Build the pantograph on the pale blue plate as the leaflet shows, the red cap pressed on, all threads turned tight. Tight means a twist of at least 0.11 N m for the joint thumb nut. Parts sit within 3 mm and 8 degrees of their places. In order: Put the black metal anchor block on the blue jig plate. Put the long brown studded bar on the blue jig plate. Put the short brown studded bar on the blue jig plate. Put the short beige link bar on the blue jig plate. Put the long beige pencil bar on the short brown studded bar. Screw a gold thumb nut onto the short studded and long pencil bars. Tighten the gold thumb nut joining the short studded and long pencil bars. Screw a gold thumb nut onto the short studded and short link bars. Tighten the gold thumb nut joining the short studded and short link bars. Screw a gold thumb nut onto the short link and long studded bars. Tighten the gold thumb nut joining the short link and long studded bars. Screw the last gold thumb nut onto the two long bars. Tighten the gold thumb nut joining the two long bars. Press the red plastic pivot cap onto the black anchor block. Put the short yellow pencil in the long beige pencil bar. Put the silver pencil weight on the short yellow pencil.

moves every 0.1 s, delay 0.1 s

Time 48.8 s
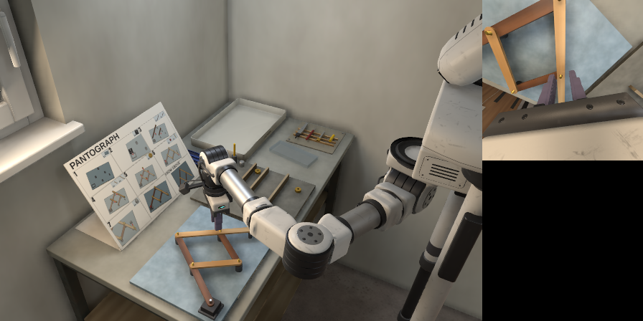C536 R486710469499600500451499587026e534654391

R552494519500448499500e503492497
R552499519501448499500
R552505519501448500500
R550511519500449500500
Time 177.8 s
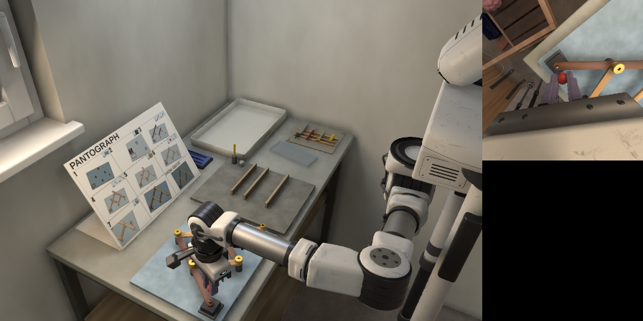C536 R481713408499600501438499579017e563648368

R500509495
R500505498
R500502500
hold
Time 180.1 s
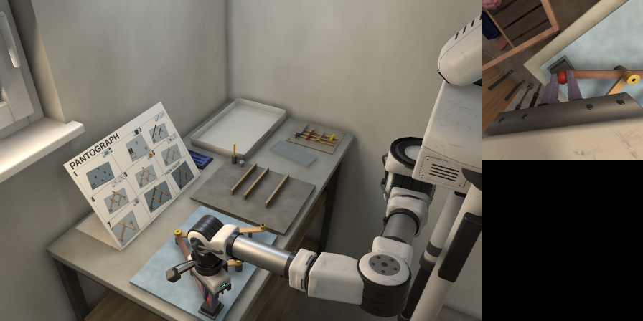C536 R481719406499600500438499578017e563651367

hold
R500503500
R500505500
R500507500
R500509500500500499500
R500509500
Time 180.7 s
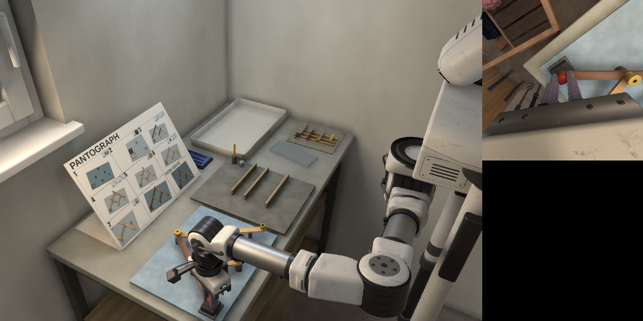C536 R480719406499600500438499578017e563651367

hold
R500506500
R500503500
R500500500
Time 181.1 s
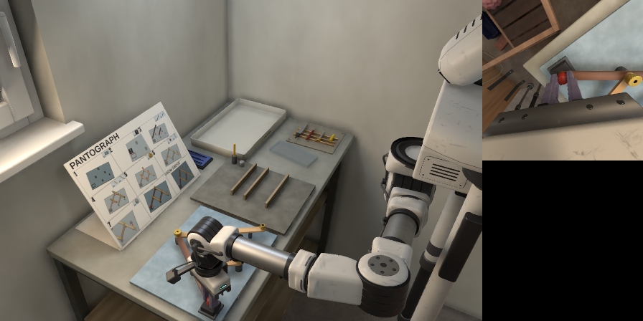C536 R480720406500600500437499578017e562651367

R500497500
hold
hold
hold
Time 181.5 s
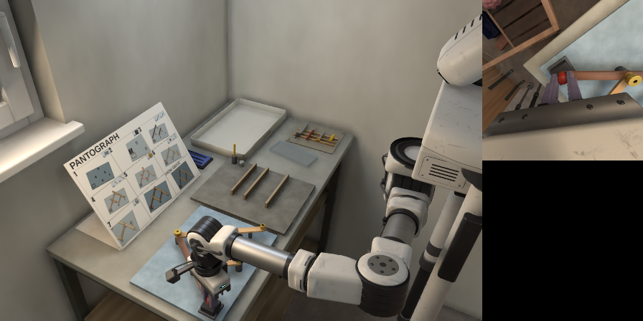C536 R480719406500600500438500578017e562651368

hold
hold
R500500500
R500502500500500500510
R500502500500500500509
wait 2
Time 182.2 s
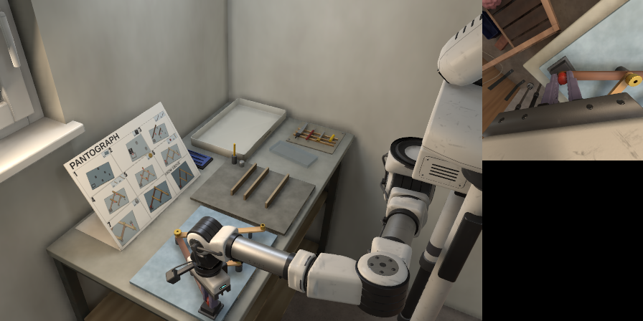C536 R480720406500600500438500578017e562651368

hold
hold
R501498500
R501486502500501500500
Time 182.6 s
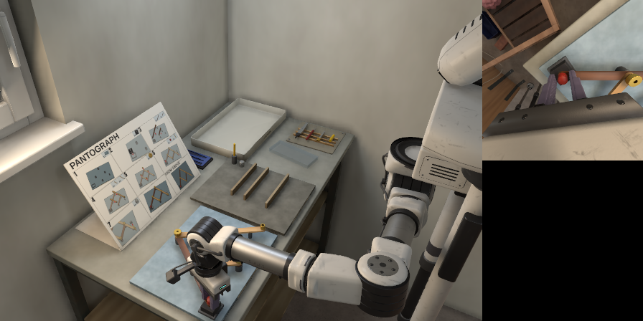C536 R481719406500600500438500578026e562651367

R501472507500502500500
R502466522500504500500
R503469537500506500495
R503476548500508500500
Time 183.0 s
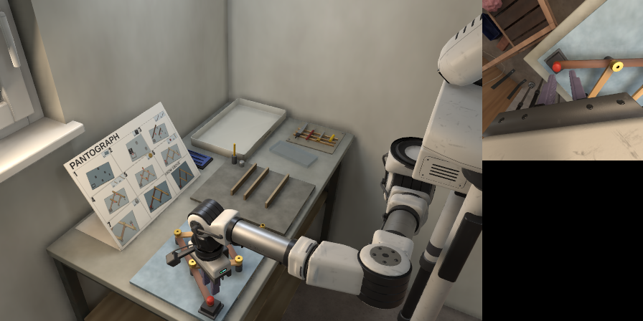C536 R481707415500600500442499581026e560645370

R504481552500508500500
R505485554500508500500
R505488554500508500500
R504490555500508500500
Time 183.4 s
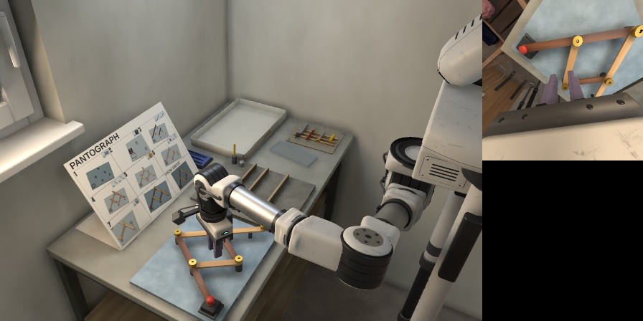C536 R483701434499600500451500587021e554641374

R504492555501508500500
R504492555501508500500
R505493555500508500500
R505494555500508500500
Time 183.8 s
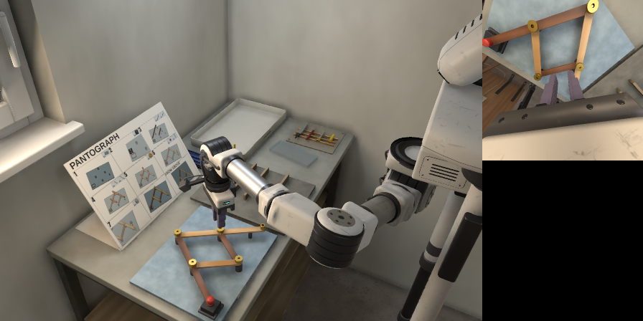C536 R485697460499600500462500593021e540638387

R505496555500507500500
R504496555501507500500
R504497556501508500500
R504497556500508500500
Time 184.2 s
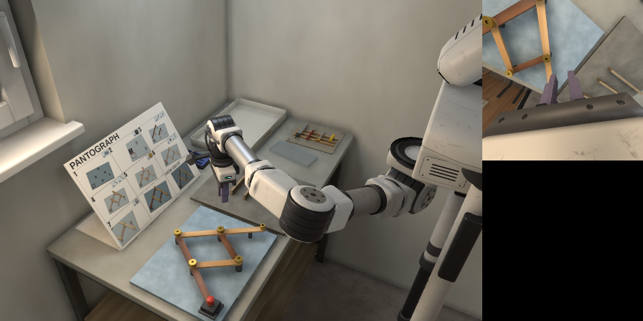C536 R487695480500600500471500596021e531637398

R505498556500508500500
R505498555501508500500
R505499555501508500500
R504499555500508500500
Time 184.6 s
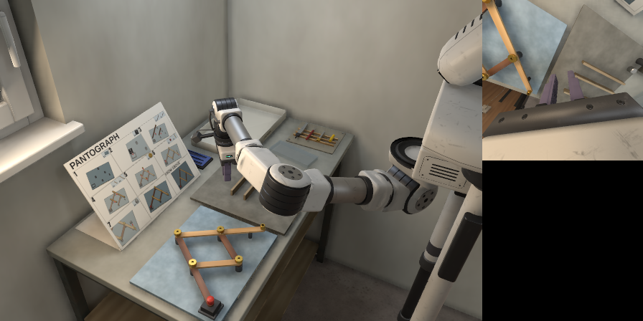C536 R489694506500600501484499599021e520637421

R504500556500508501500
R504501556500507501500
R505501556501507500500
R505502556501508500500
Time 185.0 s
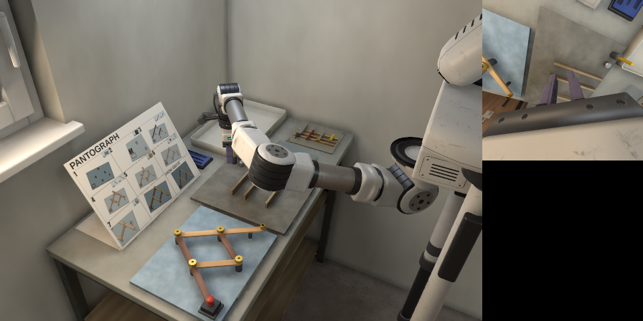C536 R491695530500600500495500600021e516639443

R504503555500508500500
R504504554500508501500
R504505551501507501500
R504507544501506501500
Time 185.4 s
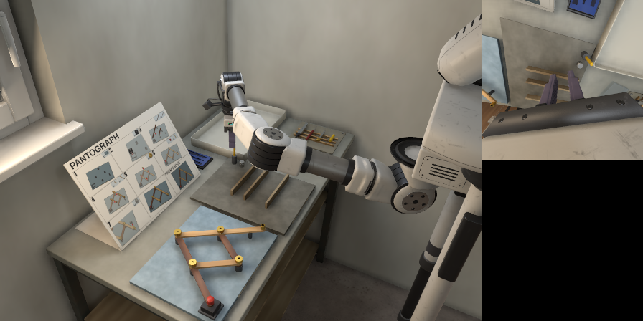C536 R493696550500600500505500600021e516641460

R503508536500505500500
R501510524500504500500
R500511513
R500509505
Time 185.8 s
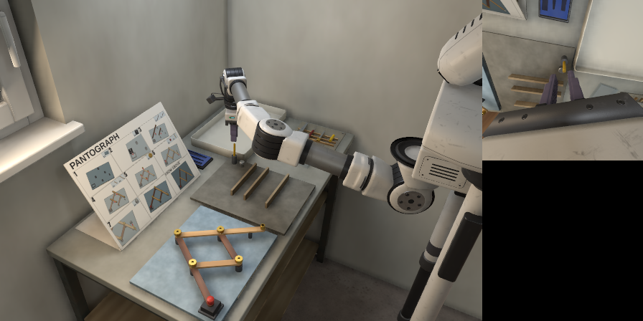C536 R494700563500600500511500599021e520644476

R500505501
R500502500
hold
hold
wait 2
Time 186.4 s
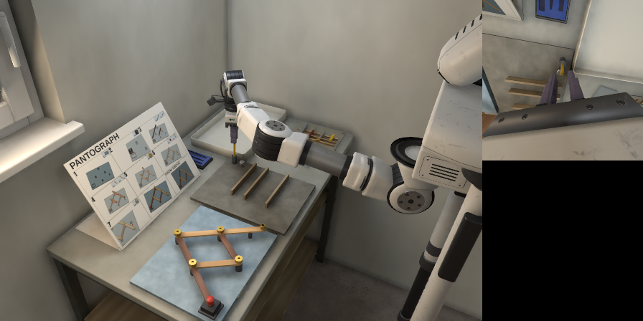C536 R494702564500600500511500599021e520645477

R500507500
R501515500501500500500
R501521499
R500521499
R500515500
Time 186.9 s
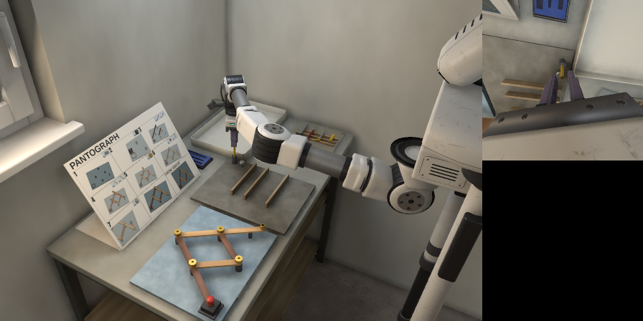C536 R494707564500600501511499599021e519648476

R500507500
hold
hold
R500500500500500501492
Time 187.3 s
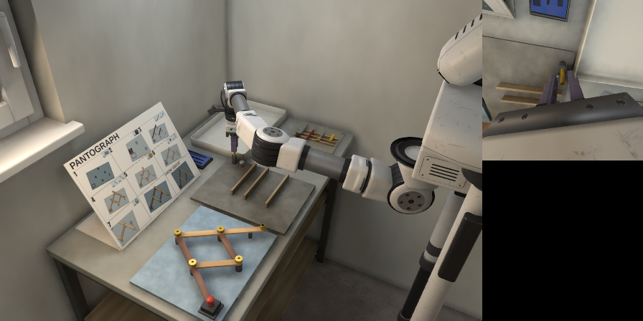C536 R494711564500600501511499599021e519650475

hold
hold
hold
R500500500500500499495
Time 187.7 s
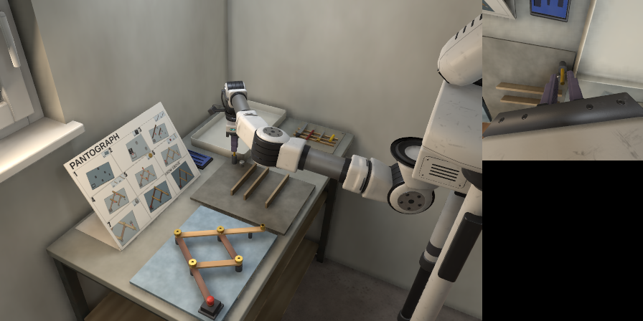C536 R494711563499600501511499599013e519650475

hold
R500500500500500500497
hold
hold
